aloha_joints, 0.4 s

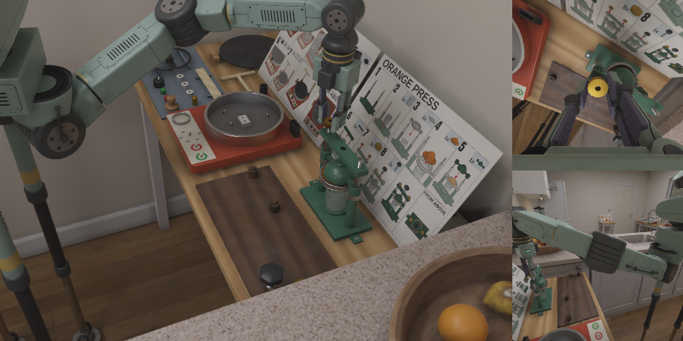R joints -35 114 89 67 67 100 -79, 823 -9 226, 0 0 -100, 70 -71 0, 28. Torso joints 608. Base. Camera 529 -994 947, 10 75 -65, 99 -12 1
[-0.618, 1.996, 1.552, 1.173, 1.177, 1.747, -1.372, 0.23, 0.608, 0.000, 0.000, 0.000]

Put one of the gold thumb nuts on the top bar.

[-0.626, 1.986, 1.558, 1.193, 1.182, 1.731, -1.381, 0.09, 0.608, 0.000, 0.000, 0.000]
